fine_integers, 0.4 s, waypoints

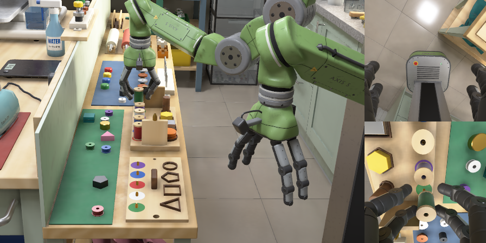R 254 -630 86, -5 -9 -99, 86 -51 0, 36, tips 18 -26 147, 18 26 147, -18 20 147, -18 -18 148. L 387 38 162, 0 0 -100, 0 -100 0, 126, tips 18 74 147, 18 -74 147, -18 -74 147, -18 74 147. Base. Camera 1023 626 636, -55 -74 -40, -81 58 4
25421,-62967,8603,26789,15257,-1373,3567,1842,-2597,14652,1842,2570,14698,-1842,2022,14748,-1842,-1836,14775,38693,3759,16215,-31400,4,34,12610,1842,7400,14657,1842,-7409,14653,-1842,-7409,14653,-1842,7408,14653,0,0,0

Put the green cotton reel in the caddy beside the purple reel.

25084,-62802,7579,26905,15329,-1457,3579,1842,-2604,14650,1842,2579,14693,-1842,406,14171,-1842,-156,14185,38685,3779,16219,-31409,4,29,12610,1842,7400,14657,1842,-7409,14653,-1842,-7409,14653,-1842,7408,14653,8,5,1
